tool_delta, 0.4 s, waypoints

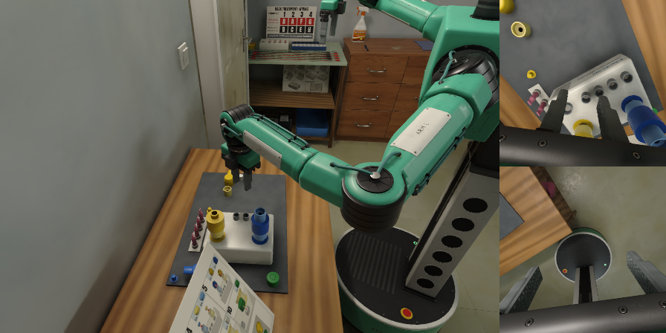R 279 288 1133, 0 100 0, 48 0 88, 110. L -35 570 653, 1 100 1, 71 0 -70, 38. Base. Camera 764, -1 62 79, 100 2 0

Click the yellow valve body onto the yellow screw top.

R499500500500500500500 L548378577500500500500 B500500500
